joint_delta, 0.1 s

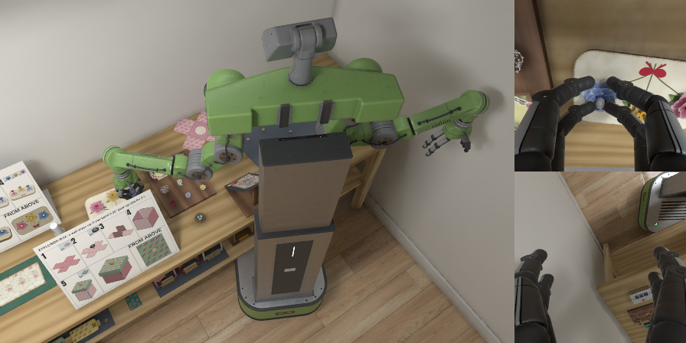R joints 90 -16 92 43 106 164 -74, 79 -609 273, 0 -1 -100, 0 100 -1, 126, tips 18 -74 147, 18 74 147, -18 74 147, -18 -74 147. L joints 81 3 25 73 135 127 -10, 150 617 55, 0 0 -100, -43 90 0, 13, tips 18 15 147, 18 -14 146, -18 -14 146, -18 13 146. Torso joints 795. Base. Camera -792 218 1602, 54 -7 -84, -12 -99 0

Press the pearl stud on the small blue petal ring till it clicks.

Rm500500500 L502498506502494509493501t500500500i500500500m500499501r500501501 B500500500
